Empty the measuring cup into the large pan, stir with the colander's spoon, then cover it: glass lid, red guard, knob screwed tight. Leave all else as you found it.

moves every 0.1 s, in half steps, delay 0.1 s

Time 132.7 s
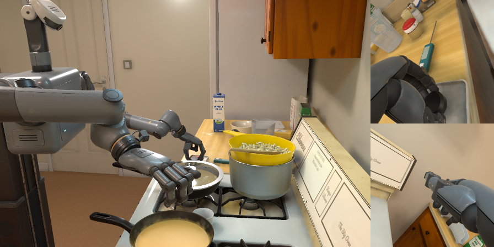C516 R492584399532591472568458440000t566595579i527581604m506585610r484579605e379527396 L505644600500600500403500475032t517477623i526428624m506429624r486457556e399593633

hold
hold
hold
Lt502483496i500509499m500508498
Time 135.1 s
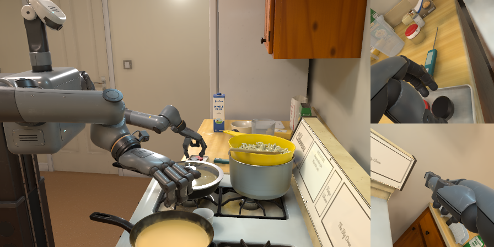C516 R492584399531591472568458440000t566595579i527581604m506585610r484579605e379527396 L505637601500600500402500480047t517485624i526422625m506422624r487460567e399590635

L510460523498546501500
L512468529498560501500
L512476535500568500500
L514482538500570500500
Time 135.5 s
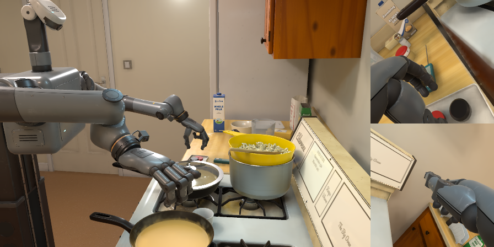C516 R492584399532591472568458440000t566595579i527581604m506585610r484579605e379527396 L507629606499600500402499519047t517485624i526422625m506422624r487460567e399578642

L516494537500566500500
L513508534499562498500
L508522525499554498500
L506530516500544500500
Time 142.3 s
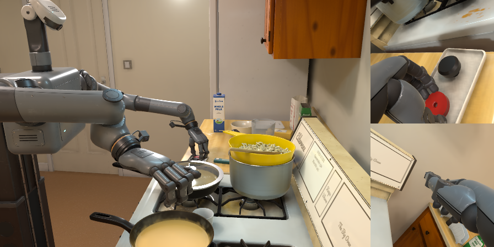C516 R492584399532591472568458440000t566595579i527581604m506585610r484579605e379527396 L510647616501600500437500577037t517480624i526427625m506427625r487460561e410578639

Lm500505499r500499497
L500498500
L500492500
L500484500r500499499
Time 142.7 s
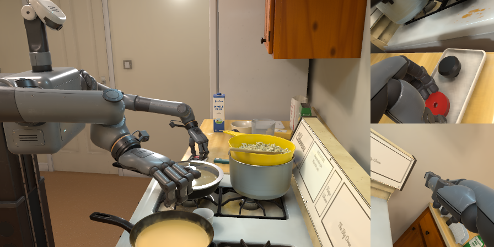C516 R492584399531591472568458440000t566595579i527581604m506585610r484579605e379527396 L510647616501600500437500577037t517480624i526427625m506427625r487459558e410578639

L500468497
L500454494498502501500
L499440480498504501500r500499499
L498432464500508500500
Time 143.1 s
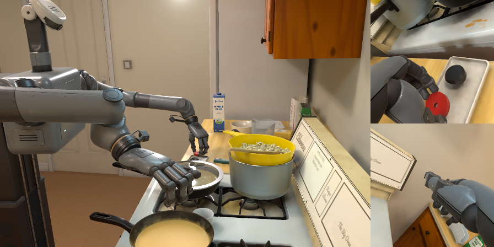C516 R492584399531591472568458440000t566595579i527581604m506585610r484579605e379527396 L510639615500600500437500578037t517480624i526427625m506428625r487458557e410576640

L496426443500514500500
L492424427500518500500
L491422413500520500500
L491422407498522501500
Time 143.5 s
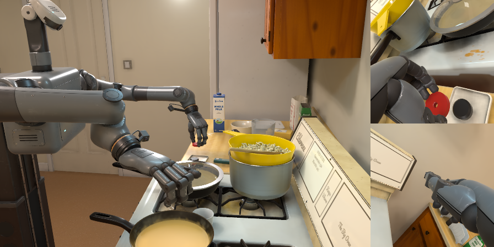C516 R492584399531591472568458440000t566595579i527581604m506585610r484579605e379527396 L508622601500600500447500585037t517480624i526427625m506428625r486458556e411571642

L490430406498524501500
L488440404500524500500
L490454403500520500500e542494485
L490468403498518501500e545500479
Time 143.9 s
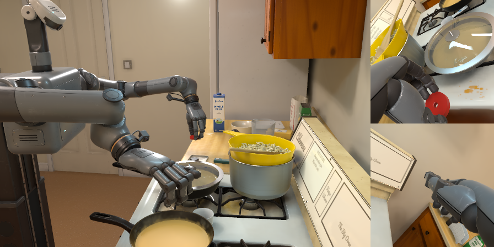C516 R492584399531591472568458440000t566595579i527581604m506585610r484579605e379527396 L506608580500600500462500593037t517480624i526427625m506428625r486458556e418569640

L490484406498518501500e543514473
L491494404500516500500
L490496403500516500500
L490496403499516498500
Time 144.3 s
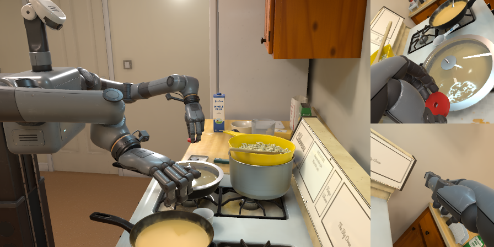C516 R492584399531591472568458440000t566595579i527581604m506585610r484579605e379527396 L504604559500600500475500597037t517480624i526427625m506428625r486458556e428570634

L490498403499516498500
L488498404498516501500
L490496416498514501500
L492498430499512498500
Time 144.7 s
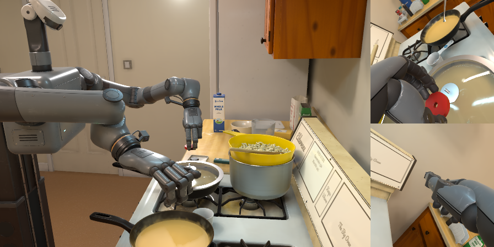C516 R492584399531591472568458440000t566595579i527581604m506585610r484579605e379527396 L501604537499600500487500599037t517480624i526427625m506428625r486458556e438574624

L494498450499508498500
L497498469499504498500
L498500486500502500500
hold
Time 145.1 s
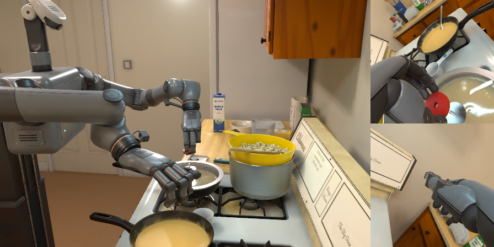C516 R492584399531591472568458440000t566595579i527581604m506585610r484579605e379527396 L500604527500600500492500600037t517480624i526427625m506428625r486458556e444575617

hold
hold
hold
hold
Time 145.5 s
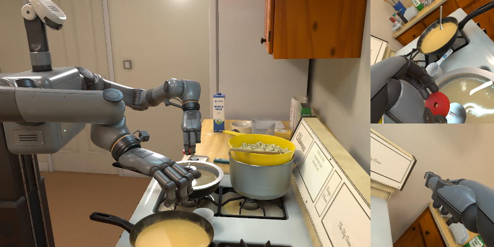C516 R492584399531591472568458440000t566595579i527581604m506585610r484579605e379527396 L500604527500600500492500600037t517480624i526427625m506428625r486458556e444575617

hold
hold
hold
hold
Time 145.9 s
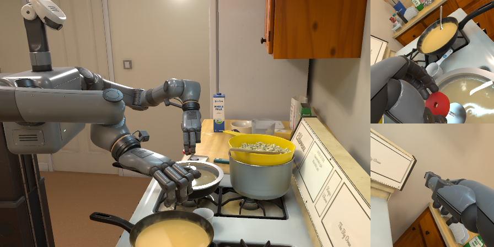C516 R492584399532591472568458440000t566595579i527581604m506585610r484579605e379527396 L500604527500600500492500600037t517480624i526427625m506428625r486458556e444575617

hold
hold
hold
hold
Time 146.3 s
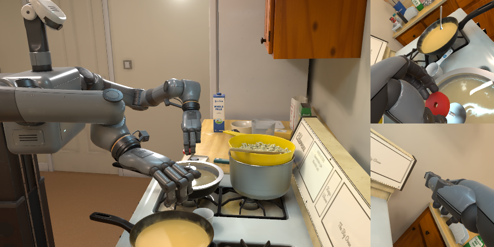C516 R492584399531591472568458440000t566595579i527581604m506585610r484579605e379527396 L500604527500600500492500600037t517480624i526427625m506428625r486458556e444575617

hold
hold
hold
L500504500
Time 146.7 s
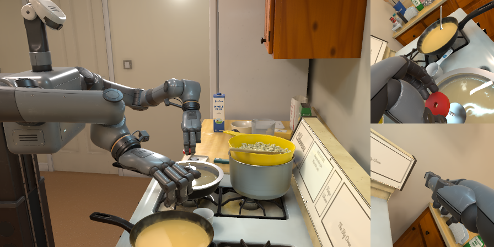C516 R492584399531591472568458440000t566595579i527581604m506585610r484579605e379527396 L500604527500600500492500600037t517480624i526427625m506428625r486458556e444575617

L500512500
L500522500
L500530500
L498532501
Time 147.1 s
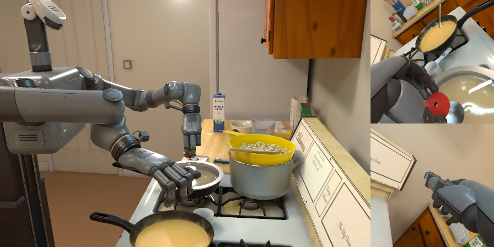C516 R492584399531591472568458440000t566595579i527581604m506585610r484579605e379527396 L500607527500600500492500600037t517480624i526427625m506428625r486458556e444576617

L498528501
L500518500
L500510500
hold
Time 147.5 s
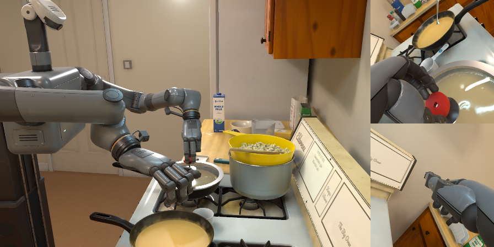C516 R492584399531591472568458440000t566595579i527581604m506585610r484579605e379527396 L500612527500600500492500600037t517480624i526427625m506428625r486458556e443579617

L500502500
hold
hold
hold
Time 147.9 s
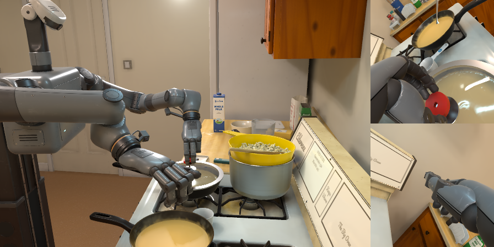C516 R492584399531591472568458440000t566595579i527581604m506585610r484579605e379527396 L500613527500600500492500600037t517480624i526427625m506428625r486458556e442579617

hold
hold
hold
L501502502t500491498
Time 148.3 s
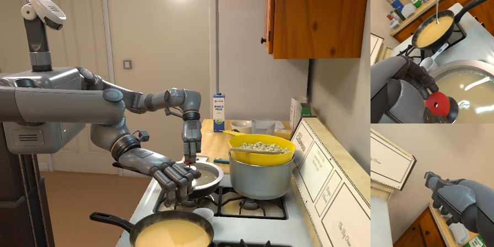C516 R492584399531591472568458440000t566595579i527581604m506585610r484579605e379527396 L500613527500600500492500600037t517480624i526427625m506428625r486458556e442579617

L501508502
L500510500
L500510500
L500512500
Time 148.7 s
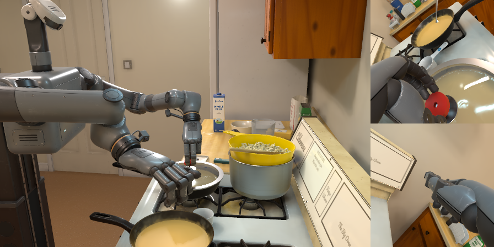C516 R492584399531591472568458440000t566595579i527581604m506585610r484579605e379527396 L500614528500600500492500600037t516481623i526427625m506428625r486458556e442579617

L500512500
L500512500
L500510500
L501510502
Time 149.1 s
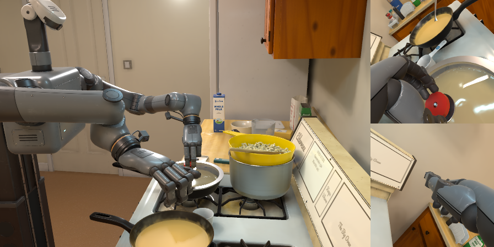C516 R492584399531591472568458440000t566595579i527581604m506585610r484579605e379527396 L500617527500600500492500600037t516481623i526427625m506428625r486458556e442580617

L500510500
L500512500
L501512502
L501508502
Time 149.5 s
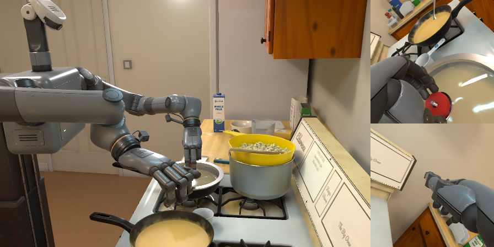C516 R492584399532591472568458440000t566595579i527581604m506585610r484579605e379527396 L500619527500600500493500600037t516481623i526427625m506428625r486458556e441581616

hold
hold
hold
hold
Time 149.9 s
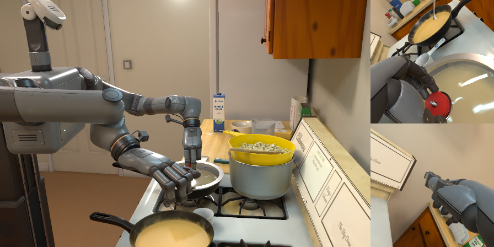C516 R492584399532591472568458440000t566595579i527581604m506585610r484579605e379527396 L500619527500600500493500600037t516481623i526427625m506428625r486458556e441581616

hold
hold
hold
hold
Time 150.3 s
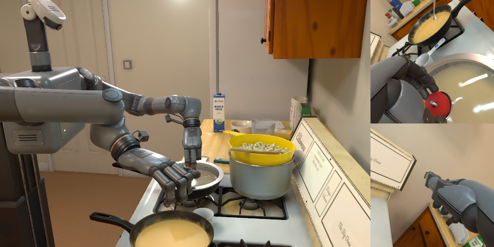C516 R492584399532591472568458440000t566595579i527581604m506585610r484579605e379527396 L500619527500600500493500600037t516481623i526427625m506428625r486458556e441581616

hold
hold
hold
Lt501490499
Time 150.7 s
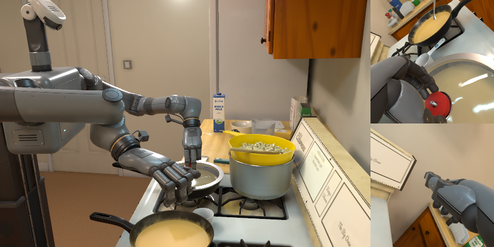C516 R492584399532591472568458440000t566595579i527581604m506585610r484579605e379527396 L500619527500600500493500600037t516481623i526427625m506428625r486458556e441581616

hold
hold
hold
L501500502500500500500
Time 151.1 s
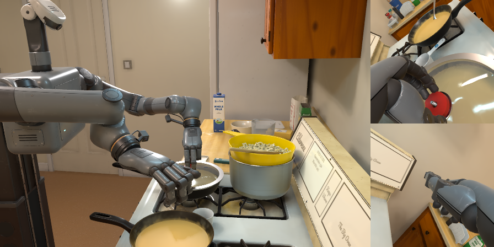C516 R492584399532591472568458440000t566595579i527581604m506585610r484579605e379527396 L500619527500600500493500600037t516481624i526427625m506428625r486458556e441581616

hold
hold
hold
L500500500
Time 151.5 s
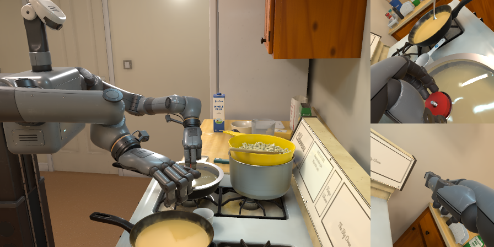C516 R492584399532591472568458440000t566595579i527581604m506585610r484579605e379527396 L500619527500600499493501600037t517481624i526427625m506428625r486458556e441581616

hold
hold
hold
Lt501493499i500503500m500503499
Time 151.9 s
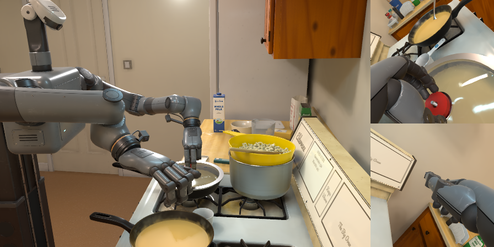C516 R492584399532591472568458440000t566595579i527581604m506585610r484579605e379527396 L500619527500600500493500600037t517481624i526427625m506428625r486458556e441581616

L501504502t500498500i500501500m500501500
L501506502t500501500i500499500m500499500
Lt500502500i500499500m500499500
Lt500502500i500498500m500498500
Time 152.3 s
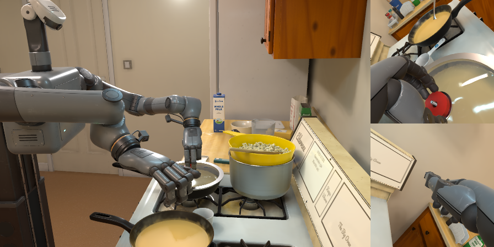C516 R492584399532591472568458440000t566595579i527581604m506585610r484579605e379527396 L500619527500600499493501600039t517482624i526426625m506427625r486458556e441581616

Lt500502500i500498500m500497500
Lt500506500i501494500m500492500r500501502
Lt500505500m500491500r500501505
Lt500503500m500492500r500502506
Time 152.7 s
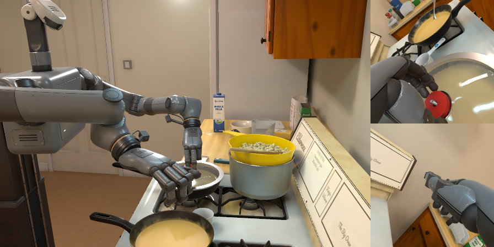C516 R492584399531591472568458440000t566595579i527581604m506585610r484579605e379527396 L500620527500600499493501600048t517486624i526422625m506422624r487458558e441582616

Lr500502506
Lm500501500r500501505
Lr500500504
L500498500
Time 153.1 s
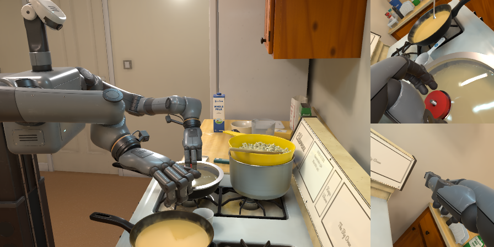C516 R492584399531591472568458440000t566595579i527581604m506585610r484579605e379527396 L500620527500600500493500600053t516488624i527419625m506417624r487460565e441582616

L500490500
L498480501
L500468503
L499456508
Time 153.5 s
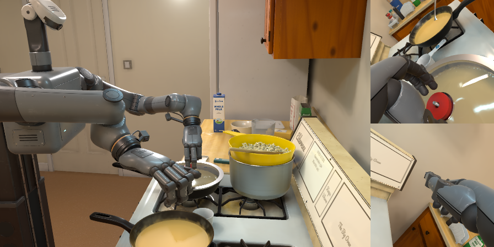C516 R492584399531591472568458440000t566595579i527581604m506585610r484579605e379527396 L500617528500600500492500600052t516488624i527419625m506418624r487460566e441581617

L501450526
L502452548501498502500
L503458574
L505468594500498500500
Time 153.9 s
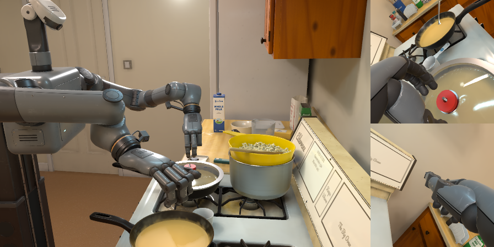C516 R492584399531591472568458440000t566595579i527581604m506585610r484579605e379527396 L501606535500600500492500600052t517488624i527419625m506418624r487460566e441577620

L507482605500496500500
L505496610500496500500
L506512608500496500500
L508528607501496502500
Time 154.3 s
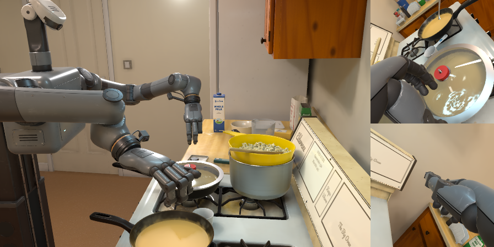C516 R492584399532591472568458440000t566595579i527581604m506585610r484579605e379527396 L502604559501600500489501599052t516488624i527419625m506418624r487460566e432572631

L508542607
L508550604501498502500
L506554598500496500500
L504556590e476498512
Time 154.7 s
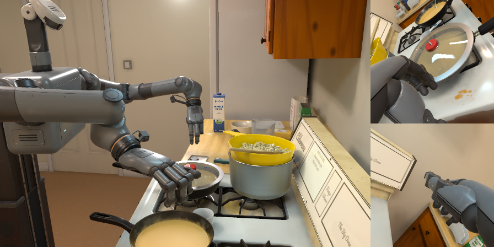C516 R492584399532591472568458440000t566595579i527581604m506585610r484579605e379527396 L504613582500600500487500599052t516488624i527419625m506418624r487460566e423571637

L503558574503498500500
L504560557503498500500
L503558537
L501550523500498500500
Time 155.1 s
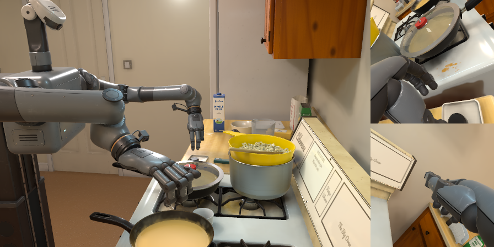C516 R492584399532591472568458440000t566595579i527581604m506585610r484579605e379527396 L505626597500600500485500599052t516488624i527419625m506418624r487460566e419572638

L500536516
L499522508
L500510503
hold
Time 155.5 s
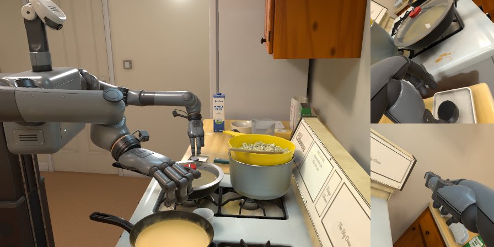C516 R492584399532591472568458440000t566595579i527581604m506585610r484579605e379527396 L505633600500600500484500599052t516488624i527419625m506418624r487460567e418575637

hold
hold
L500498500
hold
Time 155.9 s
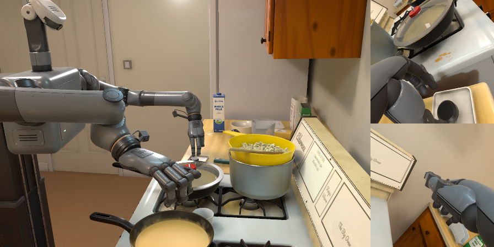C516 R492584399531591472568458440000t566595579i527581604m506585610r484579605e379527396 L505633600500600500484500599052t516488624i527419625m506418624r487460566e418576637

hold
hold
hold
hold
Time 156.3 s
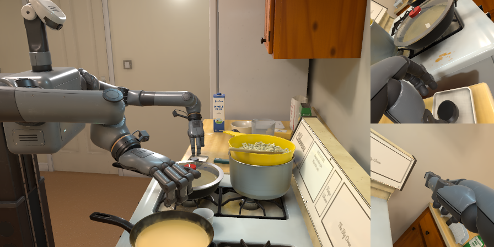C516 R492584399531591472568458440000t566595579i527581604m506585610r484579605e379527396 L505633600500600500484500599052t516488624i527419625m506418624r487460566e418576637

hold
hold
hold
hold
